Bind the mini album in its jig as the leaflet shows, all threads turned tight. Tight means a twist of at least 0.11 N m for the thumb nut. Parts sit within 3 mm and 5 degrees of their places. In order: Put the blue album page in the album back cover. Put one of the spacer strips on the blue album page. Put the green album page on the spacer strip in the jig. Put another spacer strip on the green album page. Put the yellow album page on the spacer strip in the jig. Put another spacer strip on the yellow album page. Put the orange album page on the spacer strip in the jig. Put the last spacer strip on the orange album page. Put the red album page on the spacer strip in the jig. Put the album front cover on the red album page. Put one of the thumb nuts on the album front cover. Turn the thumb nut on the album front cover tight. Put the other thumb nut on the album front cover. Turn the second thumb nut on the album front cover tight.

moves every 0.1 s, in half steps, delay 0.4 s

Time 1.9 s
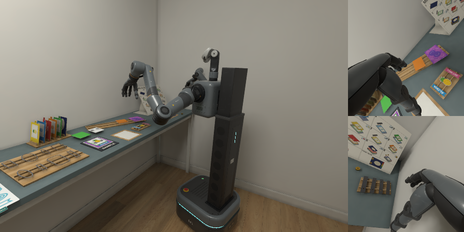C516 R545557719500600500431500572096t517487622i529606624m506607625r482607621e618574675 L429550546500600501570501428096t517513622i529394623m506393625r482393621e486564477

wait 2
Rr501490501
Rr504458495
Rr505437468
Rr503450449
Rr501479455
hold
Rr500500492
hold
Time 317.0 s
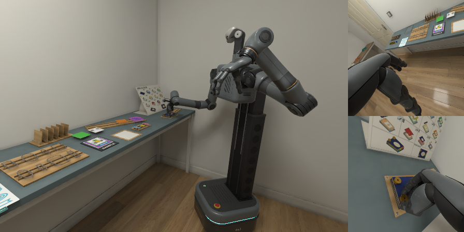C516 R493606645499600501481499598012t516532623i525561625m506559623r486543556e584579636 L554521422499600500597501525096t517513622i529394623m506393625r482393621e642535438

Rt500501500i500499500m500500499
R499502499500488500500t500499500i500501500m500501500
R499500499500466500500t500499500i500501500m500501500
R500498500499442499500t500498500i500502500m500502500e547476552
R501496501499420499500t500497500i500502500m500502500
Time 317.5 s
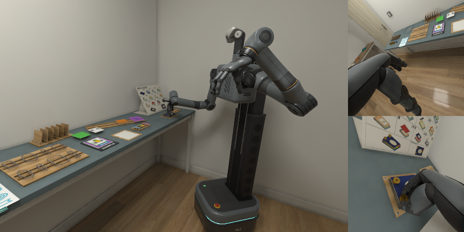C516 R493606645500600501483499599014t516531623i525562625m506560624r486543556e583579636 L554521422499600500597501525096t517513622i529394623m506393625r482393621e642535438

R501496501499408501500t500496500i500504500m500505500r500499503
R501498501499402501500m500505500r500499505e567440577
R501498501499402501500i500502499r500499505
R501498501499402501500t501500500r500499505
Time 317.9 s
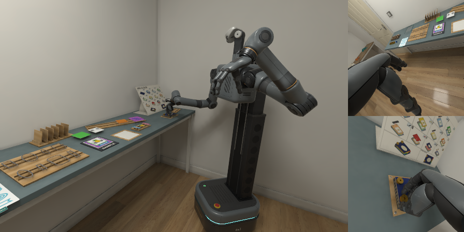C516 R492606645501600501453499588018t516529623i525565625m506562624r486543556e589576642 L554521422499600500597500525096t517513622i529394623m506393625r482393621e642535438

R500500503499404501500m500501501r500499505
R500500503499404501500r500499504e493392581
R500498503499406501500
R499498504499412501500
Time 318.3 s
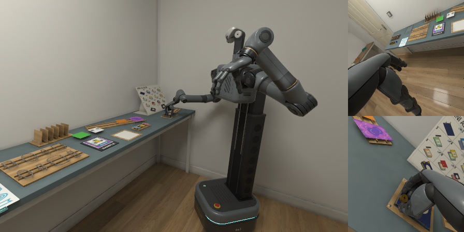C516 R493606645501600501406500535025t516526623i525568625m506567624r487542562e602564658 L555521422499600500597501525096t517513622i529394623m506393625r482393621e642535438

R499498504499414499500e435402543
R497498503499418499500
R496496501500416500500
R497496500499412501500
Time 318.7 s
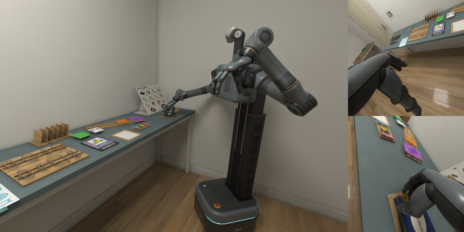C516 R493606645500600501409500458026t517526623i525568624m506568625r487541566e598536677 L554521422499600500597501525096t517513622i529394623m506393625r482393621e642535438

R497496497497406500500
R497498497499416499500
R497498500499432499500
R499498499499458499500
